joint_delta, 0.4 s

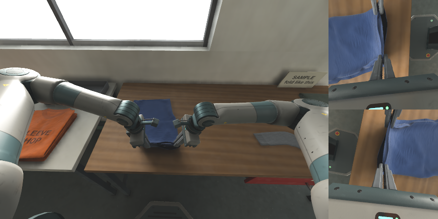R joints 74 37 -91 132 -113 73 1, 440 -49 876, 7 32 -95, 99 8 10, 5. L joints 89 36 -108 135 -110 69 19, 429 98 877, 7 -16 -98, -99 -12 -5, 6. Torso joints 714. Base. Head 2 46. Camera 136 3 1440, 69 2 -72, 4 -100 0

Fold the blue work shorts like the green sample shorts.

R521502517484547499478496 L524504515483551498460498 B500500500 E501500
